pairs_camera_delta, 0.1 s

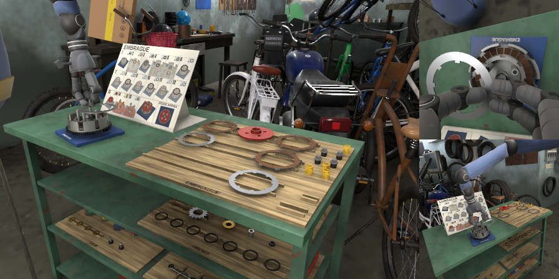R -392 -113 1087, 14 97 21, -67 -6 74, 4, tips 0 -16 159, 15 11 159, -15 11 159. Base. Camera 403, 0 -93 -37

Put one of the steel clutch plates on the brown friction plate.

position x=-34 y=-8 z=+21 rotation rx=-0.1 ry=-0.4 rz=-0.6 grip=-4 thumb thumb_x=+0 thumb_y=+4 thumb_z=-3 index index_x=+0 index_y=-1 index_z=-1 middle middle_x=+0 middle_y=-2 middle_z=+0 | base forward=+0 left=+0 turn_left=+0.0
